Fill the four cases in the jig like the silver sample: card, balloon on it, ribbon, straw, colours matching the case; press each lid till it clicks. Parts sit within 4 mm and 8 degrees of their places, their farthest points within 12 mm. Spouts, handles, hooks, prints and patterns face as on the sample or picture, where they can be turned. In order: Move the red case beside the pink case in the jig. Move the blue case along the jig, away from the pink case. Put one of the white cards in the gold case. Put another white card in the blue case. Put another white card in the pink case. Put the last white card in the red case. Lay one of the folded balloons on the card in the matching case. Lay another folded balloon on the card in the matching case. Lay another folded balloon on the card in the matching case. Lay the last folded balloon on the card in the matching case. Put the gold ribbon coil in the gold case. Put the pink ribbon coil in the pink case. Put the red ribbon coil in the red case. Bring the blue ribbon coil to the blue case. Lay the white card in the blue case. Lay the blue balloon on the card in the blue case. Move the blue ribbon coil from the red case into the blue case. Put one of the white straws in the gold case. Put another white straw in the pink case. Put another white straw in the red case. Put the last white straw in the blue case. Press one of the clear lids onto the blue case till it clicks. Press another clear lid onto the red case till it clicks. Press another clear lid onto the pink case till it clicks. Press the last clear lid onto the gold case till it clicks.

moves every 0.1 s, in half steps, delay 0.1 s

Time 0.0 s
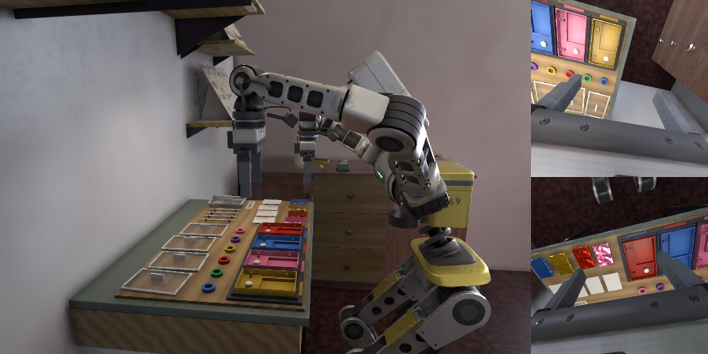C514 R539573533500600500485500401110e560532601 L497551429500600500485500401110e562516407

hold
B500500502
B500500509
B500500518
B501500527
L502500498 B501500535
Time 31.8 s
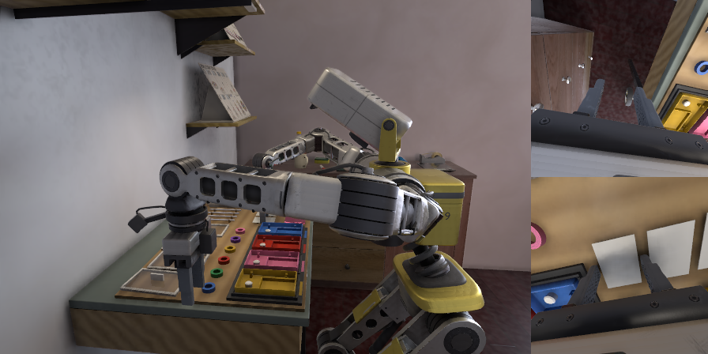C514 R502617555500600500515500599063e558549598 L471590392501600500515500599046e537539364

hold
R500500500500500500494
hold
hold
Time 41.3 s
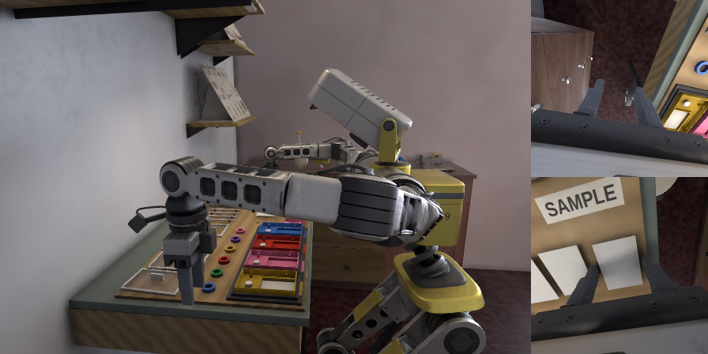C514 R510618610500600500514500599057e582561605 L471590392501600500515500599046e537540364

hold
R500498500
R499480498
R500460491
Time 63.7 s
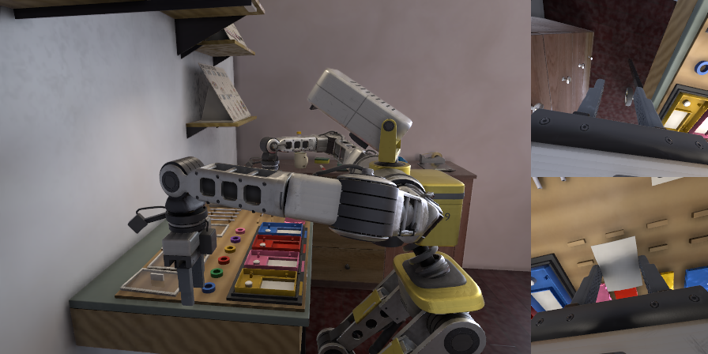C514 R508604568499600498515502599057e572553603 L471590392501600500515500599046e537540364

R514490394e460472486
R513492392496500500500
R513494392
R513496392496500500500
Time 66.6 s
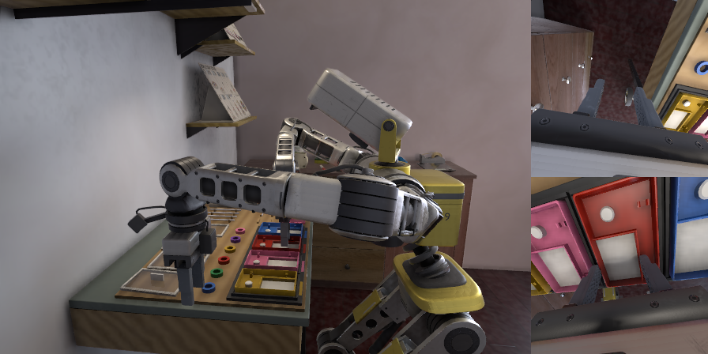C514 R518609494500599489514510598061e530535568 L471590392501600500515500599046e537540364

R516468585503500501500
R519478606504500500500e578506589
R521484610e588516587
R520488612504500498500
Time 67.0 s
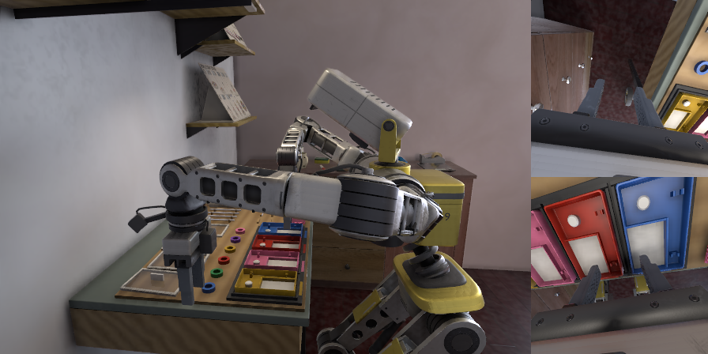C514 R522603514500600491514509599061e545537586 L471590392501600500515500599046e537540364

R521492614504500500500
R521496614504500500500
R521498614506500499500
R521498614506500499500
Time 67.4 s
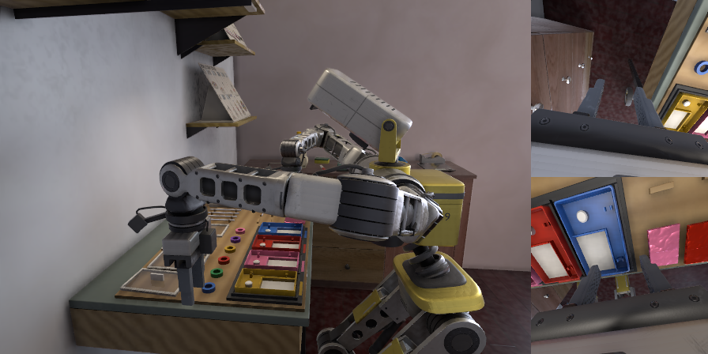C514 R526602538500600493514507599061e567548601 L471590392501600500515500599046e537540364

R519500615506500499500
R519502615
R519504615504500500500
R520506617506500499500
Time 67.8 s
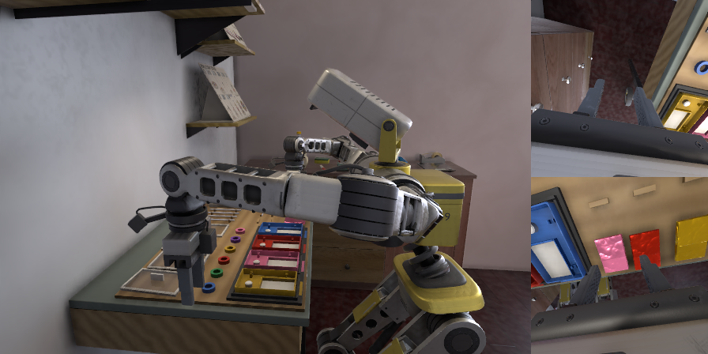C514 R530602562500600495514505599061e587562606 L471590392501600500515500599046e537540364

R521508614506500499500
R519514606506500499500e553550490
R516520594
R510526564504500500500
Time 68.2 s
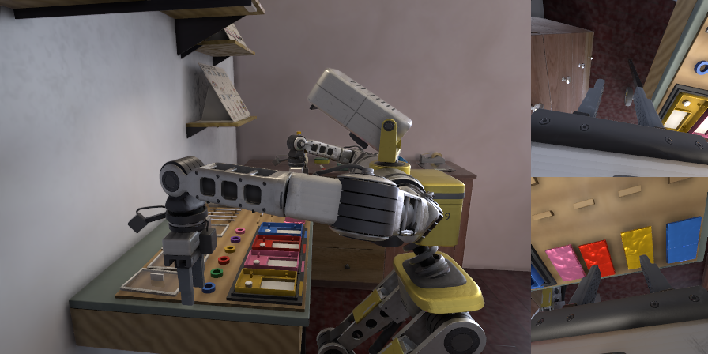C514 R534605583500600498514502599061e600573604 L471590392501600500515500599046e537540364

R506528532
R502518513
hold
hold
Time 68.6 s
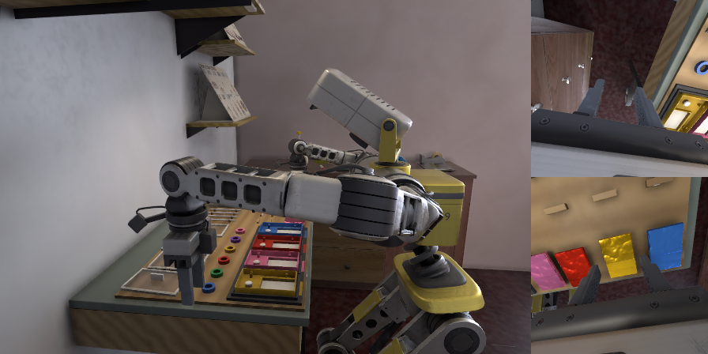C514 R535609588500600500514500599061e603575603 L471590392501600500515500599046e537540364

hold
R499514498
R500526500
R500532500
R500530500
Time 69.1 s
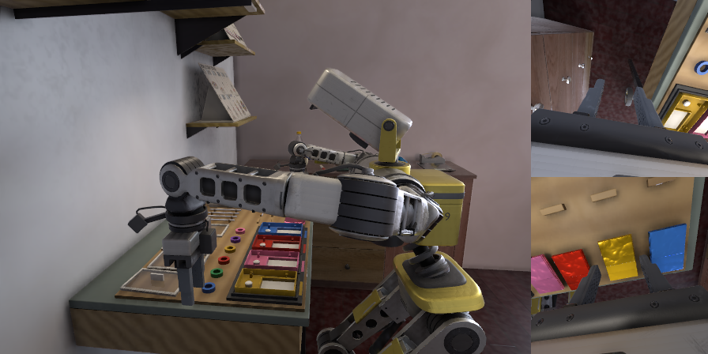C514 R535612588500600500514500599061e604575603 L471590392501600500515500599046e537540364

R500524500
R500516500
hold
R500502500
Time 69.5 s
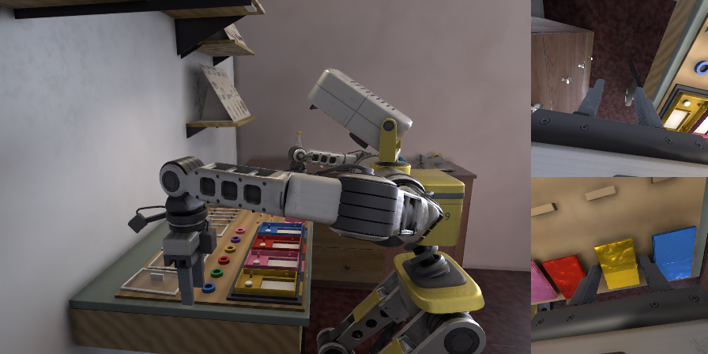C514 R535617588500600500514500599061e604575603 L471590392501600500515500599046e537540364

hold
R500500500500502500491
hold
hold
hold
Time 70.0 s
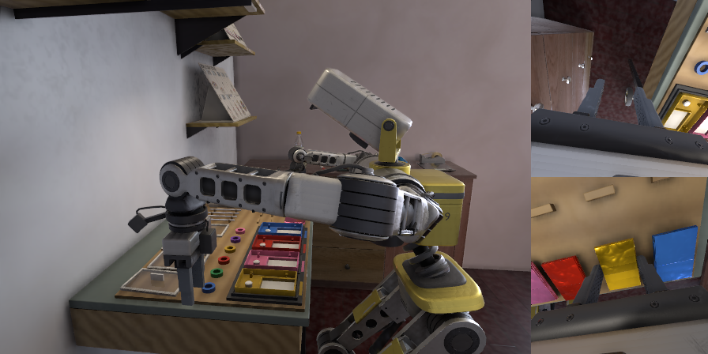C514 R535617588500600500515500599052e604575603 L471590392501600500515500599046e537540364

hold
hold
R499490498
R498470496
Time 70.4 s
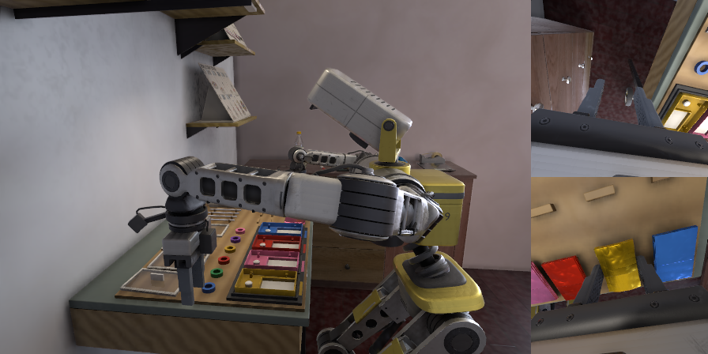C514 R535616588500600500515500599052e604575603 L471590392501600500515500599046e537540364

R495456476
R490456441
R484462410498500501500
R482472396
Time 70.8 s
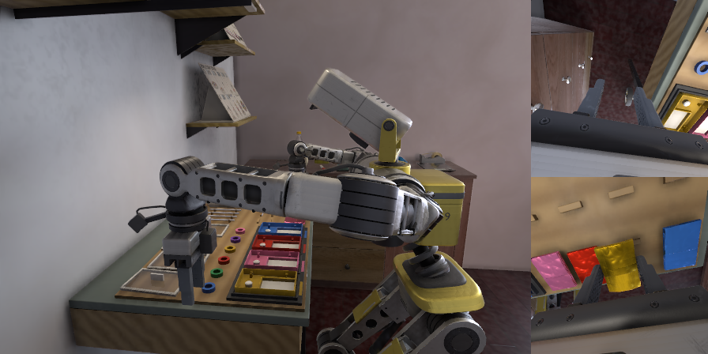C514 R533607577499600500515500599052e597570605 L471590392501600500515500599046e537540364

R482480391497500499500
R482486391497500499500
R481488390496500500500
R481490390e406430483
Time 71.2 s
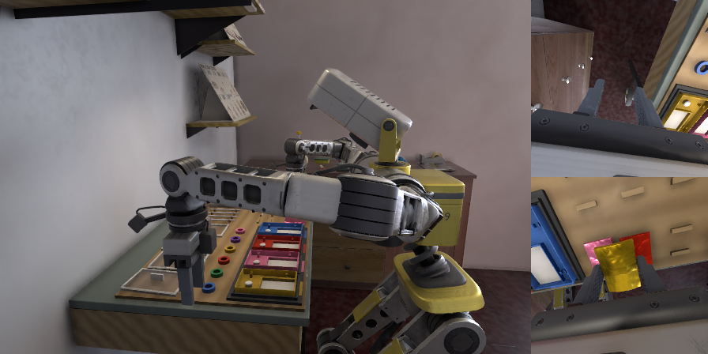C514 R529604554500600499515501599052e580558605 L471590392501600500515500599046e537540364

R481492390496500500500e401424469
R481494390
R480496388496500500500
R480496388
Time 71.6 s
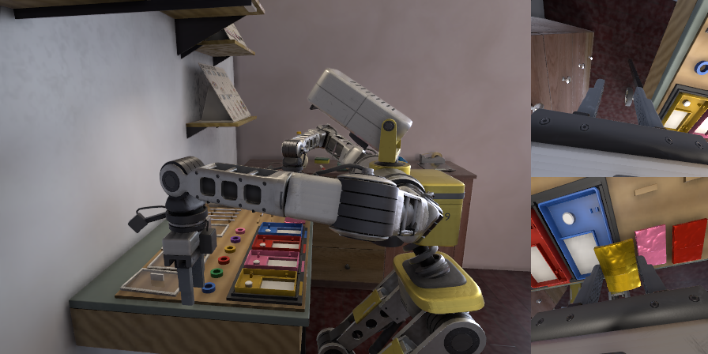C514 R525602530500600497515503599052e558543596 L471590392501600500515500599046e537540364

R480496388496500502500e404450424
R480498388496500502500e411456416
R477498387495500503500e419464408
R477498387
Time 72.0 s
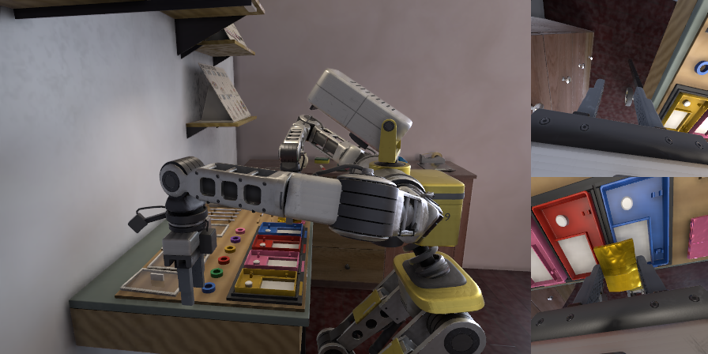C514 R521602507499600495515505599052e539533578 L471590392501600500515500599046e537540364

R478500389496500500500
R478502389496500500500
R478502389
R480502388496500502500
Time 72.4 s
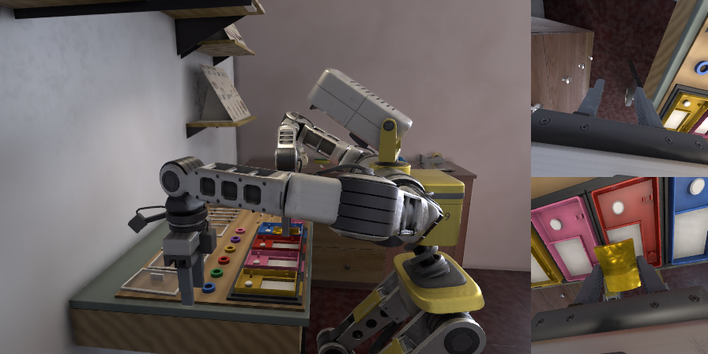C514 R517602483500600494515506599052e526531557 L471590392501600500515500599046e537540364

R480504388496500502500
R478504389496500502500
R478506389496500502500e484506397
R478508389496500502500
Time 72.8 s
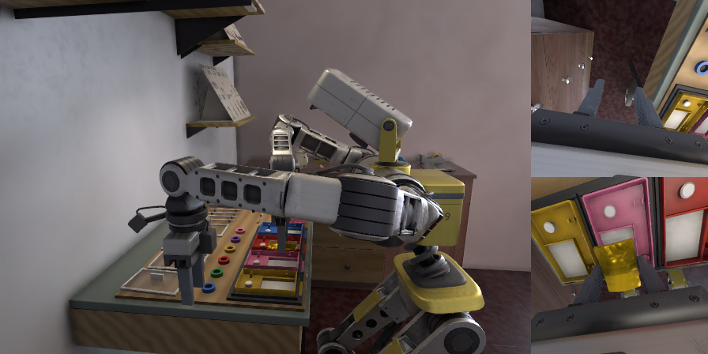C514 R513603460499600492515508599052e520532534 L471590392501600500515500599046e537540364

R479512395496500502500
R481514403
R485520425496500502500
R490526456
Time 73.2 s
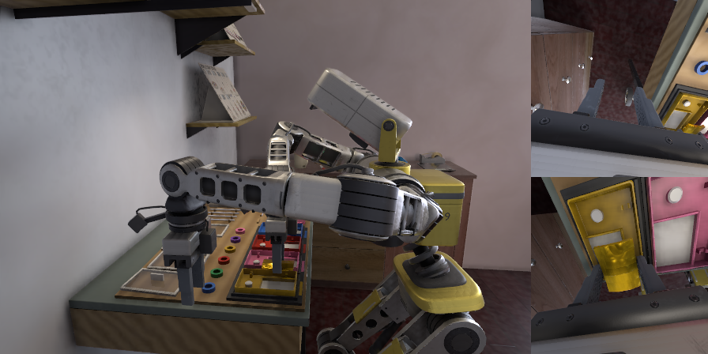C514 R510606440499600491515509598052e520537515 L471590392501600500515500599046e537540364

R492522484
R496510495
R497502499
hold
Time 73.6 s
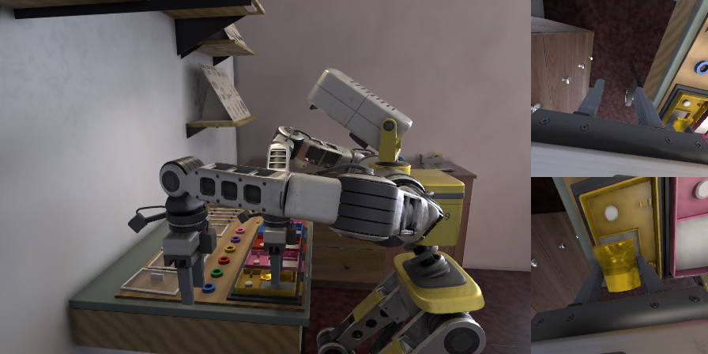C514 R509609438498599490515510598052e519539513 L471590392501600500515500599046e537540364

hold
hold
hold
R499500503
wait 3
R503508501
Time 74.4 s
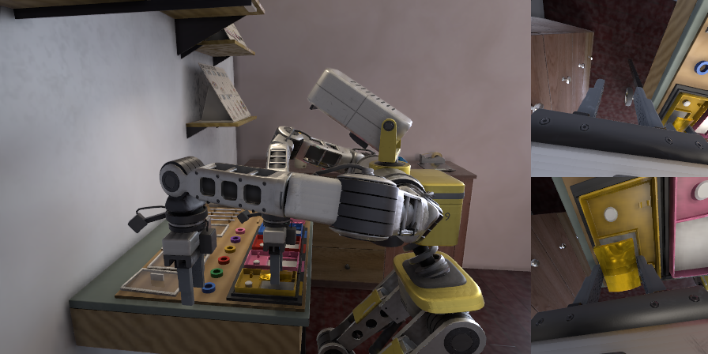C514 R509609438498599490515510598052e519539513 L471590392501600500515500599046e537540364

R504516503
R504518503
R500514500500500500506
hold
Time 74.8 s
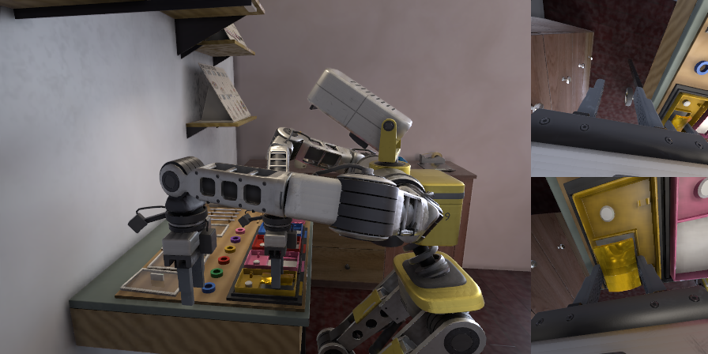C514 R510612438499599490515510598058e519540513 L471590392501600500515500599046e537540364

R500500500
R503482505
R503466516
R509464551
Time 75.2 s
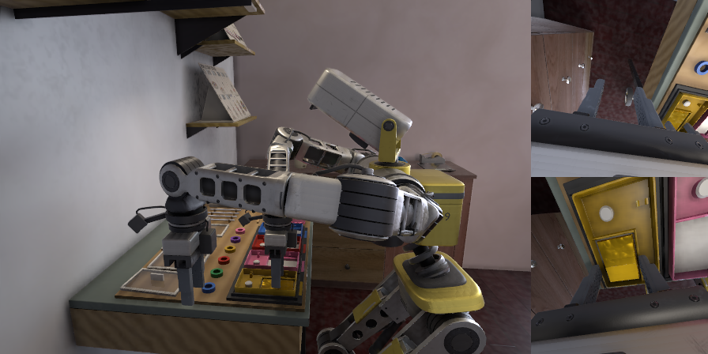C514 R510609440498599490515510598058e519538515 L471590392501600500515500599046e537540364

R514472586502500499504
R518480609
R520488612
R521492614502500499500
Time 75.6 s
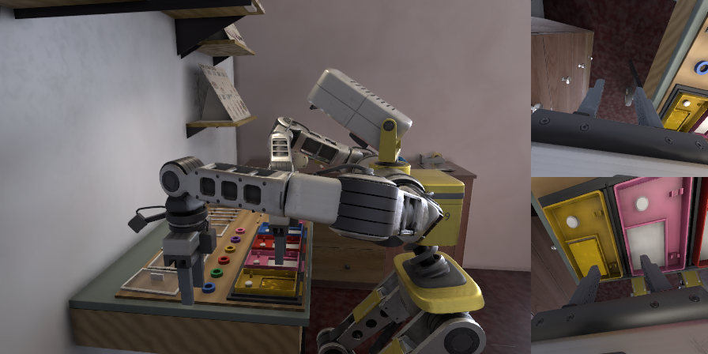C514 R514605460498600490515510598062e520532535 L471590392501600500515500599046e537540364

R519492615504500498500
R519494615
R519496615504500498500
R519496615
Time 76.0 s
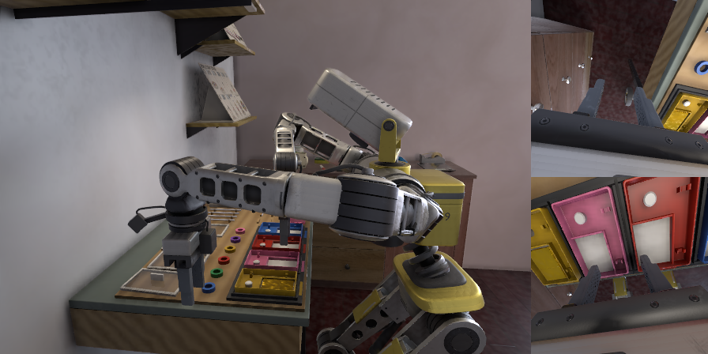C514 R518603484499600492515508599062e526531558 L471590392501600500515500599046e537540364

R521496614504500498500e558504603
R521498614504500498500
R521498614
R519498615504500498500
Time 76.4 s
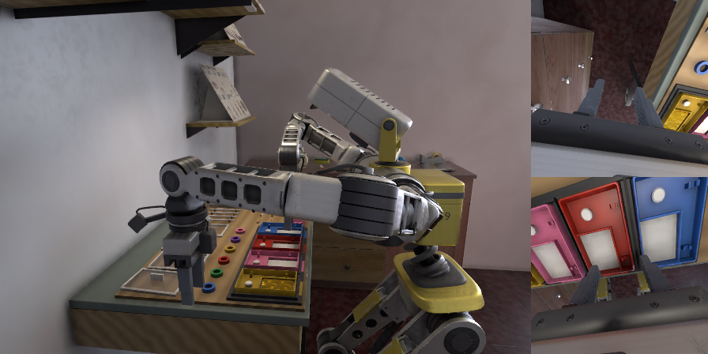C514 R522602508499600493515507599062e540534581 L471590392501600500515500599046e537540364

R519498615504500500500
R519500615504500500500
R520500617
R520500617504500498500
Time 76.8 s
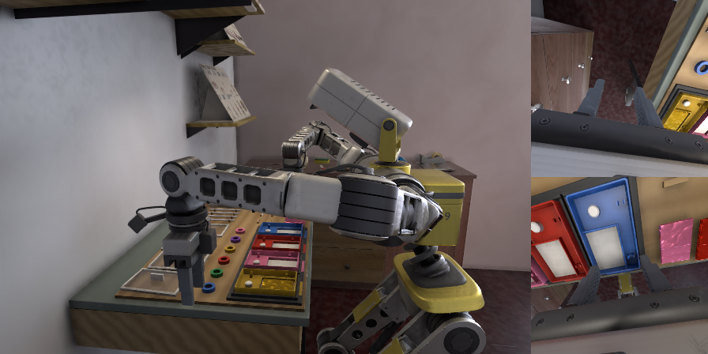C514 R526602532499600495515506599062e562545598 L471590392501600500515500599046e537540364

R519500615
R519502615504500498500
R520502617504500500500
R518502618504500500500
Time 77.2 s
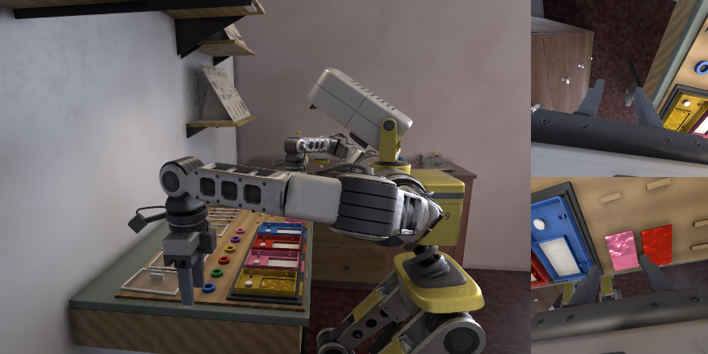C514 R530602556499600496515504599062e584560605 L471590392501600500515500599046e537540364

R519502615
R519504615504500498500e565554493
R520506617e555552490
R520508617504500498500e543540488
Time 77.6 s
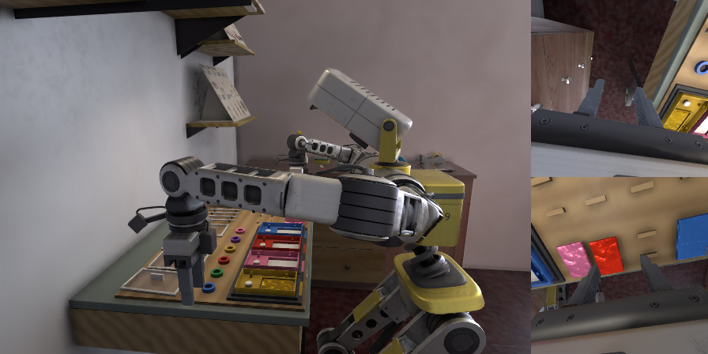C514 R534603580499600497515503599062e599572604 L471590392501600500515500599046e537540364

R521510614504500498500e541516489
R520514608e540496492
R516516599504500500500e531484494
R510522568e522484496
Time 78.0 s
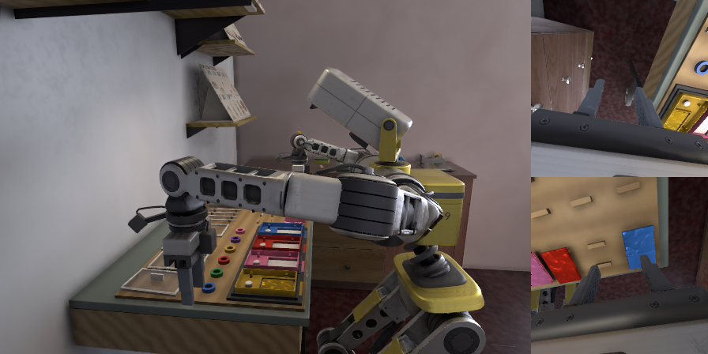C514 R538606602500600498515502599062e607573602 L471590392501600500515500599046e537540364

R506524535
R502516513
R500506504502500499500
hold
